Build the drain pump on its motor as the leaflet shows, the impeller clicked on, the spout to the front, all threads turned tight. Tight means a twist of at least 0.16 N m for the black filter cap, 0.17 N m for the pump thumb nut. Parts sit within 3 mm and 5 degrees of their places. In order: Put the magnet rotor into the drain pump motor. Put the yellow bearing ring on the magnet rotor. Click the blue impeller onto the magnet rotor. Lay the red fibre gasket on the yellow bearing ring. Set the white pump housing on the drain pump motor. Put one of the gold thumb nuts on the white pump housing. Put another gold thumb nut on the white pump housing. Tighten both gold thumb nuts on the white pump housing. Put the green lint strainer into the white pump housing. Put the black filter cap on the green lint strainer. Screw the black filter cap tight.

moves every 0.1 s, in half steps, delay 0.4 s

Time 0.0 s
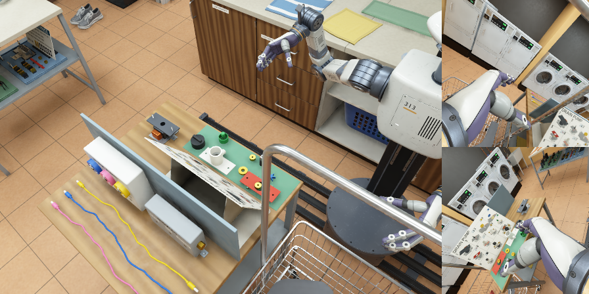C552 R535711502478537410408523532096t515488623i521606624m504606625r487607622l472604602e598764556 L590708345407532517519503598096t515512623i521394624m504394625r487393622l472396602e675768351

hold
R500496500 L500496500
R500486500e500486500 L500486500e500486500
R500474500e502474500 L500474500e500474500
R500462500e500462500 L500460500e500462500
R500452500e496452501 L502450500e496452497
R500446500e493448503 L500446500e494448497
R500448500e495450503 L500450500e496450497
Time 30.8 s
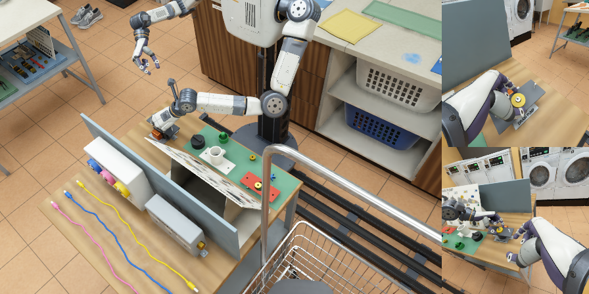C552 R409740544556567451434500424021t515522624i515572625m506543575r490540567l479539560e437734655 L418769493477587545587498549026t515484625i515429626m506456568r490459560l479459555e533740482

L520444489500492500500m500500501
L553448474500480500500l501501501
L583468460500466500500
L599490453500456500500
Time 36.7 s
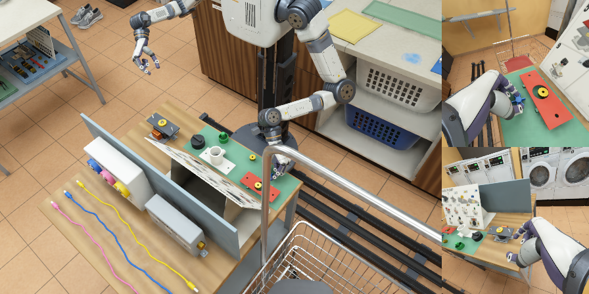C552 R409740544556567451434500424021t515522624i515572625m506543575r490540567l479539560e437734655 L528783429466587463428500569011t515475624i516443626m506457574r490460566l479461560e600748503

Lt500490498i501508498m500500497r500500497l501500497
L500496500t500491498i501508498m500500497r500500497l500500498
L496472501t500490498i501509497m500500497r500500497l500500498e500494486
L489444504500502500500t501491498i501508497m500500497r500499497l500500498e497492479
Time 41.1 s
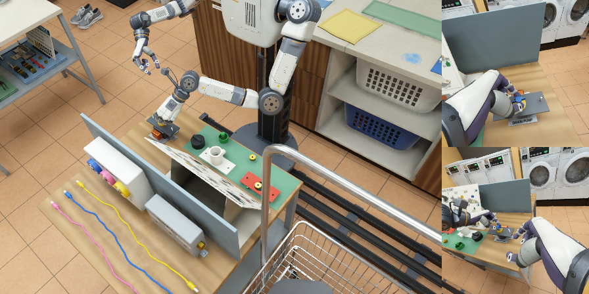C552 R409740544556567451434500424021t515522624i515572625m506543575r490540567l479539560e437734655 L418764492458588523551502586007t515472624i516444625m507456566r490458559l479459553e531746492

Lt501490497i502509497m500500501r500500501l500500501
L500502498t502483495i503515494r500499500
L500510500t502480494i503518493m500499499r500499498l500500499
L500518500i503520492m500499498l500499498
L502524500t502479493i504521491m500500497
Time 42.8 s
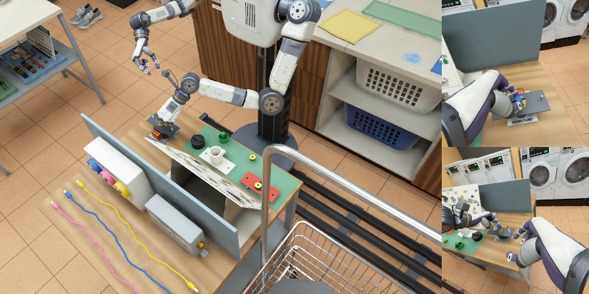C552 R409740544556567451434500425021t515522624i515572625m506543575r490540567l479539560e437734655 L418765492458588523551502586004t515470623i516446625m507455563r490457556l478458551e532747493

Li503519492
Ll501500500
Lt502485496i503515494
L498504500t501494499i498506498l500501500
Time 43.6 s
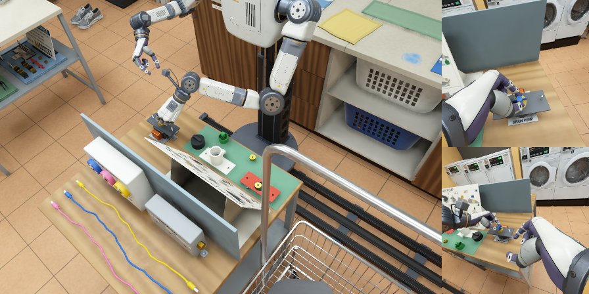C552 R410740544556567451434500424021t515522624i515572625m506543575r490540567l479539560e437734655 L419765492458588523551502586006t516471624i519446626m507455562r490457556l478458550e532746492

L504462499498500498500t499513499i498479498m500502507r500502506l501501504
L511454492494504489500t499507500i499486500m500503507r500502504l501502505
L519460485487508480500t500497500i500497500m500502508r500502507l501502506
L526474478480512471500m499500506l501501503
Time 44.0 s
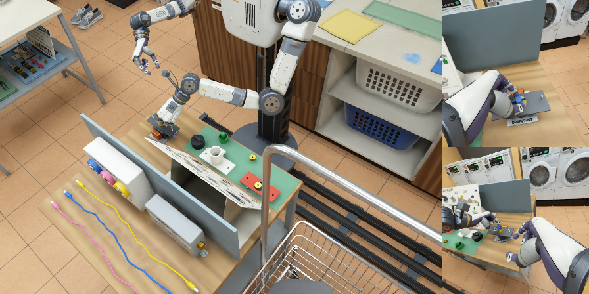C552 R409740544556567451434500424021t515522624i515572625m506543575r490540567l479539560e437734655 L418766492458588523551502586010t516474624i516443626m507455562r490457555l477458550e532747492

L530484476479512468500t500495500i500503500r500501505
L525492480482510473500l500500502
L519496485487508480500
L509498491492506489500
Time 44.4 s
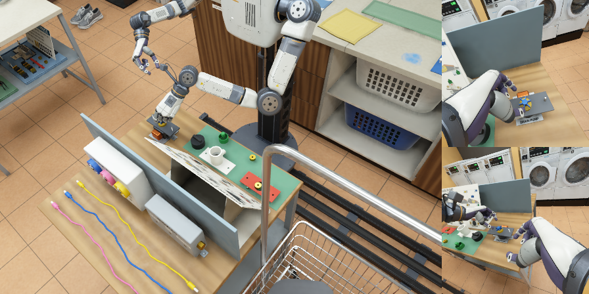C552 R409740544556567451434500424021t515522624i515572625m506543575r490540567l479539560e437734655 L422758490467592519554502584026t515483624i515426625m507457571r490459562l478460556e529743489

L505498497497502495500
Ll501501501
hold
hold
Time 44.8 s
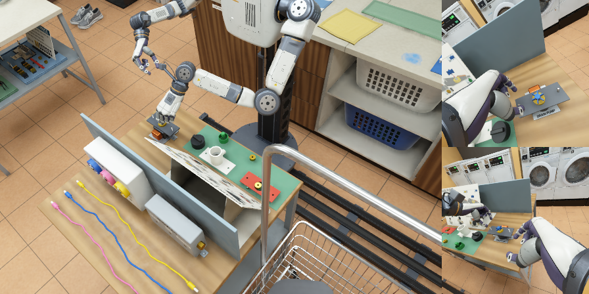C552 R409740544556567451434500424021t515522624i515572625m506543575r490540567l479539560e437734655 L427756486484598509560502580022t515479624i515427625m506457573r490460566l478460558e527738484

Lt500500501i500499501m500500501
Lt500506502i501492502m500499510
Lt500518502i502482502m499488532
Lt500527499i504474499m498459547
Lt500526497i504479498m500446541
Lt500517497i507485497m501454520
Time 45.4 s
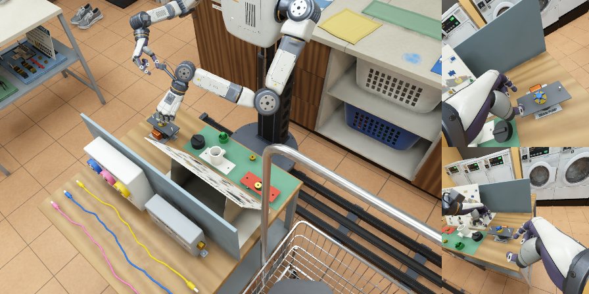C552 R409740544556567451434500424021t515522624i515572625m506543575r490540567l479539560e437734655 L427756485485599509561502580023t515479624i515426626m506457574r490460566l479461559e526738483

Lm502474502
Lm501486499
hold
hold
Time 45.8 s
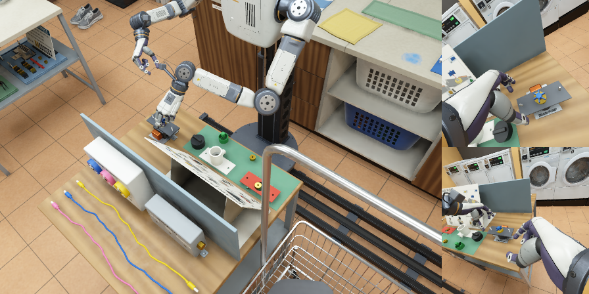C552 R409740544556567451434500424021t515522624i515572625m506543575r490540567l479539560e437734655 L427756485485599509561502580086t515507624i519399625m505414625r490460566l479461559e526738483

hold
hold
hold
hold
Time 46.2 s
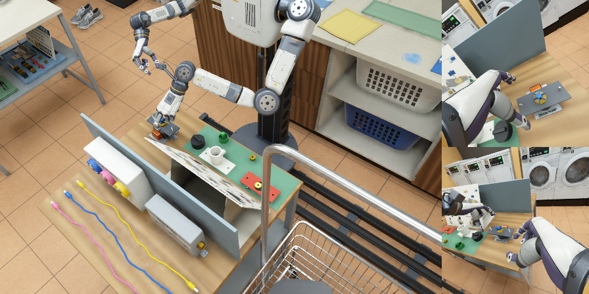C552 R409740544556567451434500424021t515522624i515572625m506543575r490540567l479539560e437734655 L427756485485599509561502580096t515512623i524394624m506394625r490460566l479461559e526738483

L500496500t500498501i500501501m500501500
L511474492t500484501i500516501m500512500
L525448482t500489501i500515501e506482473
L548428463498500498500t501488501m500512500e522468449
L569424446499502496500i500502499m500511500e544454428
L590444431497502495500t500497499i500505500m500505500e570464430
L601468423497502495500t500498498m500505500e592480444
L607490422497502493500t500502500m500503500e606490458
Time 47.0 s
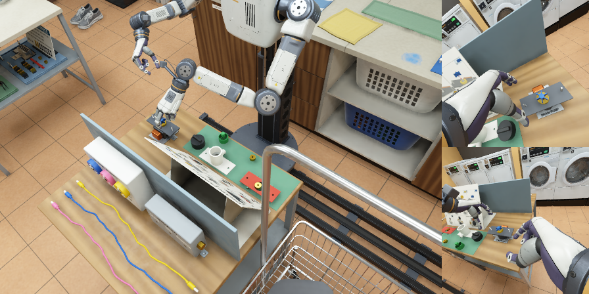C552 R409740544556567451434500424021t515522624i515572625m506543575r490540567l479539560e437734655 L430751484485599508561502580082t514503624i524408626m506403625r490460566l479461559e527736481

L608496420497502493500t500486500i499510500m500511499r500499498l500500498
L608500420497502495500t500497500i500502500m500502500r500499500l500500501
L606500419497502495500t500485499i500506500m500505499r500500498l500500499
L608500420497502495500t500504499i501495500m500495500r500500501l500500501
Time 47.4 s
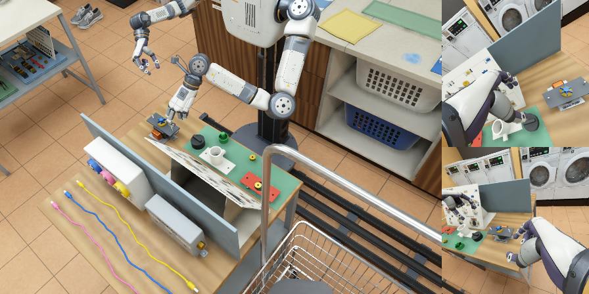C552 R409740544556567451434500425021t515522624i515572625m506543575r490540567l479539560e437734655 L444740473487599506561503579070t515496625i524412625m506411625r490460566l479461559e540730468

L608500420497502493500i500496500
L608500420497502495500i500495500e611470503
L605502421497502495500e608464509
L605506423497502495500
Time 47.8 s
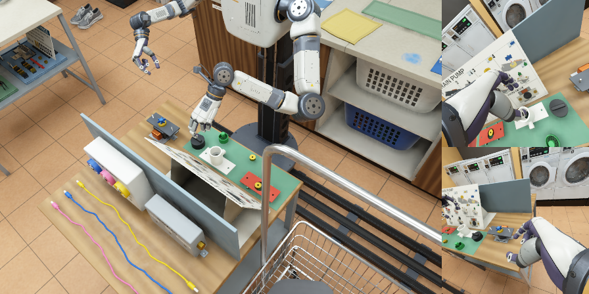C552 R409740544556567451434500425021t515522624i515572625m506543575r490540567l479539560e437734655 L469739454491600504563502578056t515489625i523418625m506418625r490459565l479461559e564727462

L603516423495502495500
L592546429497500495500
L576576441497500495500
L557604456
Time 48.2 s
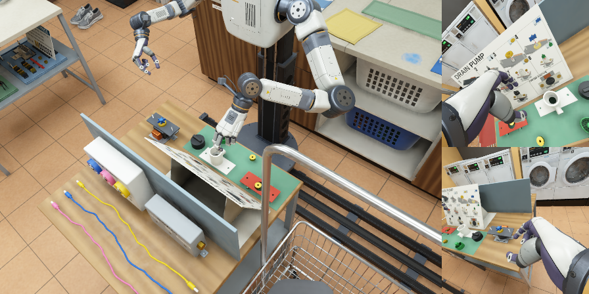C552 R409740544556567451434500425021t515522624i515572625m506543575r490540567l479539560e437734655 L491739438495600502564502577063t515492624i524414625m506414625r490459566l479461559e587721462

L539612472
L525598484
L516572488
L509536493498500500500
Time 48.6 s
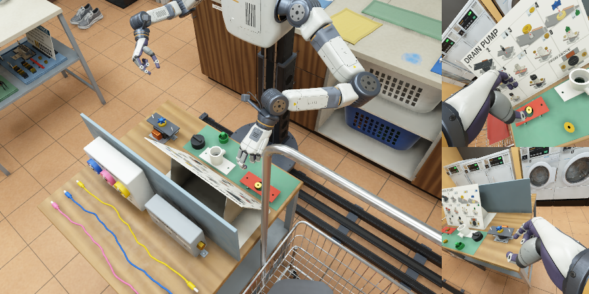C552 R410740544556567451434500425021t515522624i515572625m506543575r490540567l479539560e437734655 L510748423498600500565502576064t515492624i524414625m506414625r490459566l479461559e605713467

L502514498
hold
hold
hold
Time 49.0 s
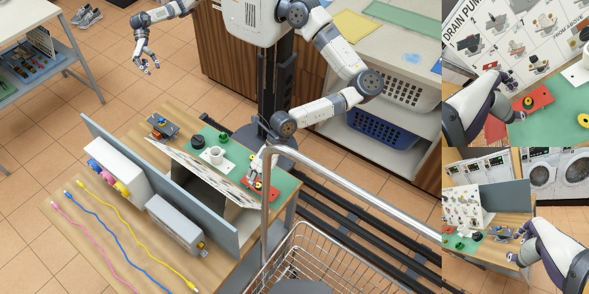C552 R409740544556567451434500425021t515522624i515572625m506543575r490540567l479539560e437734655 L516767419498600499565502576064t515492624i524414625m506414625r490459566l479461560e609715471

L500518500
L500538500
L500548502
L500542500500502500500
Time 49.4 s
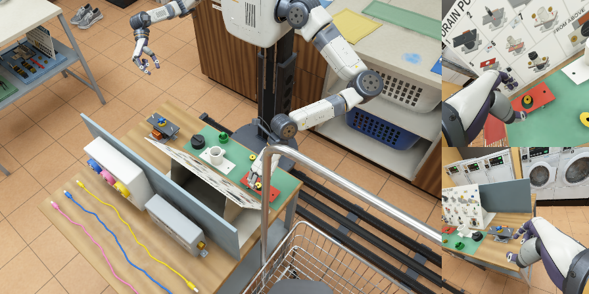C552 R409740544556567451434500424021t515522624i515572625m506543575r490540567l479539560e437734655 L517769418498600498565502576064t515492624i524414625m506414625r490459566l479461560e609716471

L500532500
L500524500
L500522500
L500522500
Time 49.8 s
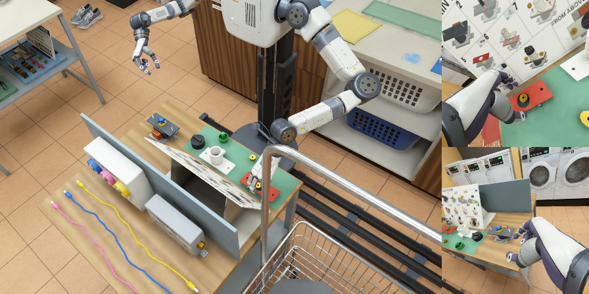C552 R409740544556567451434500424021t515522624i515572625m506543575r490540567l479539560e437734655 L517776418499600499565502576064t515492624i524414625m506414625r490459566l479461560e608719473

L500514500
hold
hold
hold
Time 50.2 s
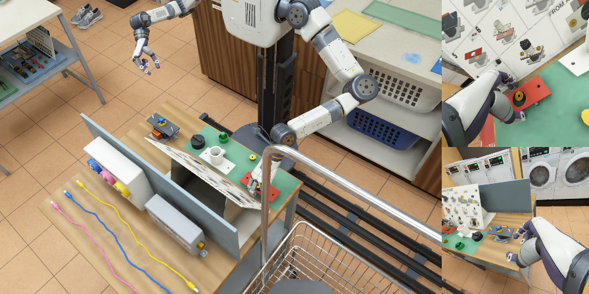C552 R409740544556567451434500424021t515522624i515572625m506543575r490540567l479539560e437734655 L517781418498600499565502576064t515492624i524414625m506414625r490459566l479461560e607721474

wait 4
Lt500493500i500505500m500505500
hold
Li500505500
Lt500499500i500500499m500500501
Lt500495500i500502500m500501500
Lt500491500i500504500m500504500r500500497l500500498
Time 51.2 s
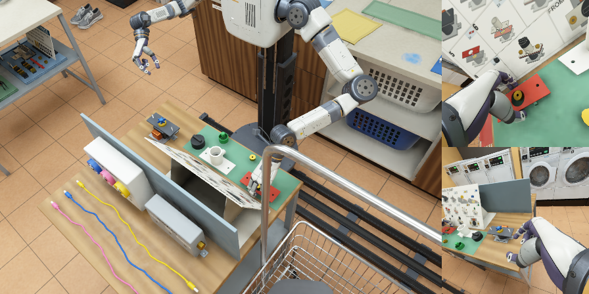C552 R409740544556567451434500424021t515522624i515572625m506543575r490540567l479539560e437734655 L517782418499600499565502576058t515490624i524416625m506416625r490459566l479461560e607722474

Lt500488499i499506500m500506499l501500497
hold
Lt501488499i499507500m500507499r500500497l501499497
hold
L500484500r500500497l500500498
L500456500m500506499r500500497l500500498
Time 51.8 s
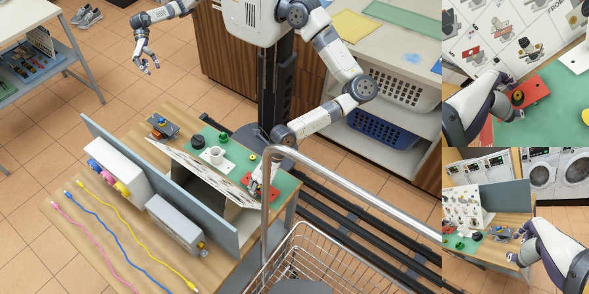C552 R409740544556567451434500424021t515522624i515572625m506543575r490540567l479539560e437734655 L517782418499600499565502576054t515487625i524418625m506418625r490459564l479461558e607722474

L493422503
L482400513r499499497l500499498
L459402532
L431424554
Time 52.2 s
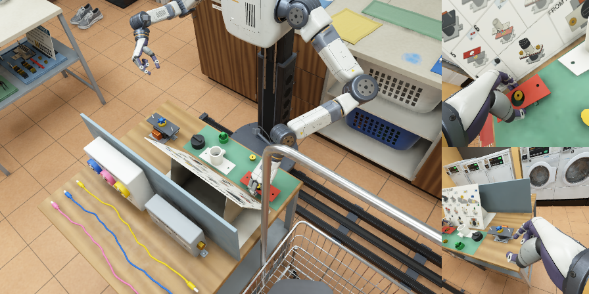C552 R409740544556567451434500424021t515522624i515572625m506543575r490540567l479539560e437734655 L517780418498600499565502576054t515487625i523418626m506418625r491460560l479460555e607722474

L410452571r500499499l500499499
L399476575
L396492579e402554491
L394498581r500499499l500499499e395550496
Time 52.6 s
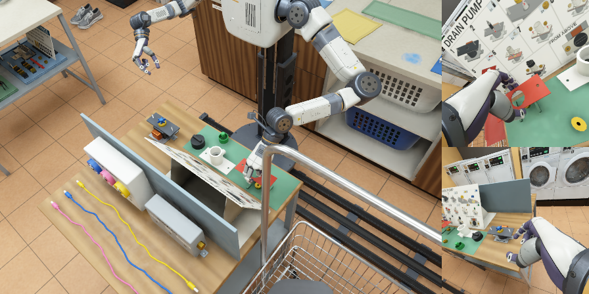C552 R410740544556567451434500424021t515522624i515572625m506543575r490540567l479539560e437734655 L511762423498600498565502576054t515487625i523418626m506418625r490459557l478459552e607717471

L394500581e391546501
L394500581
L396500581
L396500581
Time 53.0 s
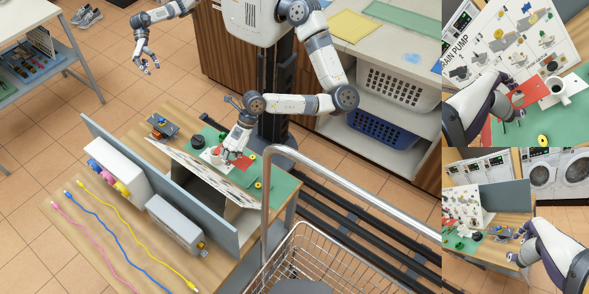C552 R409740544556567451434500424021t515522624i515572625m506543575r490540567l479539560e437734655 L491757439499600499565502576054t515487625i523418626m506418625r490458557l478458552e591727468

L394500583
L394500583
L396500581e388504533
L396500581e389498535
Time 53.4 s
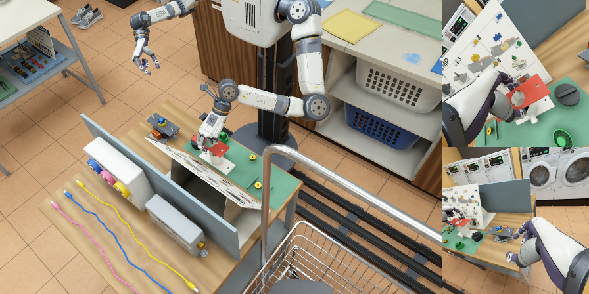C552 R409740544556567451434500424021t515522624i515572625m506543575r490540567l479539560e437734655 L472757453499600499565502576054t515487625i523418626m506418625r490457556l478458551e568736469

L396500581e392494544
L394500583e393490552
L401502578e403484552
L410506571e415472539
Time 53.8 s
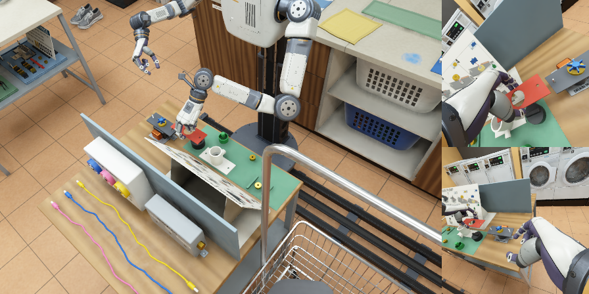C552 R409740544556567451434500424021t515522624i515572625m506543575r490540567l479539560e437734655 L448757472499600499565502576054t515487625i523418626m506418625r490457556l478458551e544739476

L433514552e439466517
L461524530e468470497
L484526512e489484490
hold
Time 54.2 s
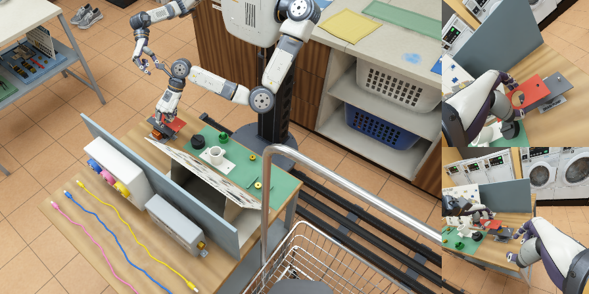C552 R409740544556567451434500424021t515522624i515572625m506543575r490540567l479539560e437734655 L426758488499600499565502576054t515487625i523418626m506418625r490457556l478458551e522737485

hold
L500500500
hold
hold
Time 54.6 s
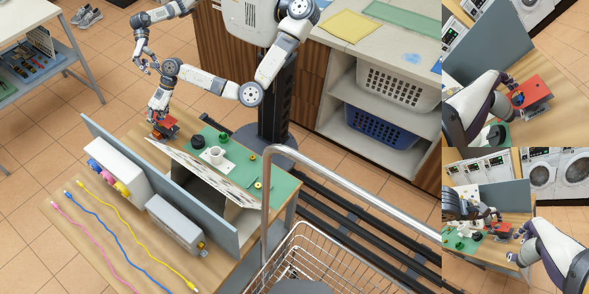C552 R409740544556567451434500425021t515522624i515572625m506543575r490540567l479539560e437734655 L419762494499600498565502576054t515487625i523418626m506418625r490457556l478458551e513731487

L498506498502500500500e503496496
L498512498502500502500e504494490
L498516498502500502500e504492488
L500514500e502494490
